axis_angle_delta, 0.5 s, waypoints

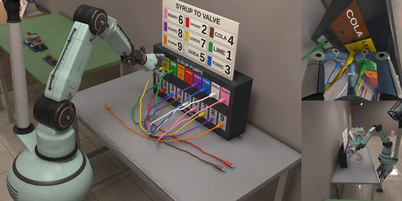R 651 172 203, 83 -2 -55, 26 -87 41, 19, tips 0 -20 132, 13 6 131, -16 9 132. Base. Camera -477 -1204 1101, 52 68 -52, 79 -61 0

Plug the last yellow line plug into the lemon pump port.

position: -0.1 0.1 -0.5; rotation: -0.01 -1.00 0.04 20.8; gripper: 3.1; thumb: 0.0 -0.3 0.0; index: 0.7 0.6 0.2; middle: -0.4 0.3 0.0
base: 0.0 0.0 0.0
